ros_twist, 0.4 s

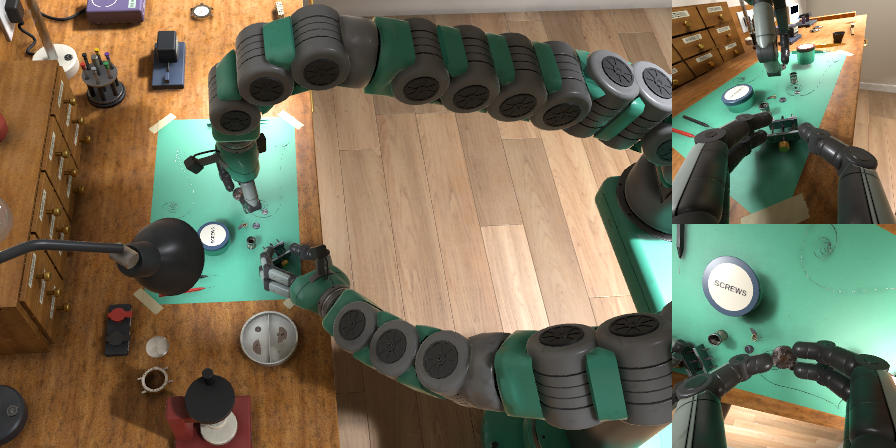R 823 -255 937, 4 -1 -100, 34 -94 2, 19, tips 0 -19 129, 12 16 131, -12 17 130. L 762 -138 922, 44 -81 -39, -90 -39 -20, 31, tips 0 24 145, 12 -21 146, -12 -26 147. Camera 789 461 1951, -10 -53 -84, -99 13 3

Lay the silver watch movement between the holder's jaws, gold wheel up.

right_twist: {linear: {x: -0.082, y: 0.110, z: 0.003}, angular: {x: -0.01, y: -0.02, z: -0.05}}
right_gripper: {position: 0.004}
right_thumb: {thumb_x: 0.000, thumb_y: 0.000, thumb_z: 0.000}
right_index: {index_x: 0.000, index_y: 0.000, index_z: 0.000}
right_middle: {middle_x: 0.000, middle_y: 0.000, middle_z: 0.000}
left_twist: {linear: {x: 0.001, y: 0.002, z: 0.000}, angular: {x: 0.00, y: 0.00, z: 0.00}}
left_gripper: {position: 0.029}
left_thumb: {thumb_x: 0.000, thumb_y: 0.003, thumb_z: 0.001}
left_index: {index_x: 0.000, index_y: -0.003, index_z: 0.000}
left_middle: {middle_x: 0.000, middle_y: 0.000, middle_z: 0.000}
